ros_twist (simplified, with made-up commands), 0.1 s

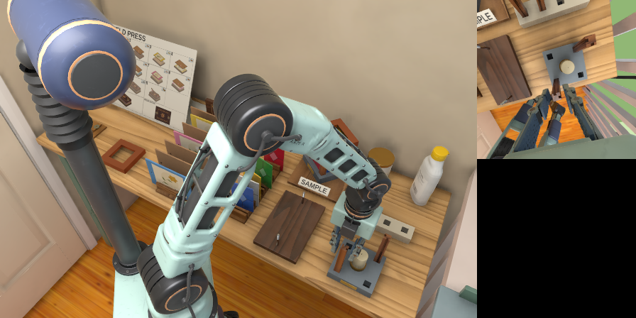R 440 98 957, -1 1 -100, 75 -67 -1, 33. Base. Camera 117 -354 1846, 9 67 -73, 98 -17 -3

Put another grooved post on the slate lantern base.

twist: {linear: {x: 0.000, y: 0.000, z: 0.100}, angular: {x: 0.00, y: 0.00, z: 0.00}}
gripper: {position: 0.033}
cmd_vel: {linear: {x: 0.000, y: 0.000}, angular: {z: 0.00}}
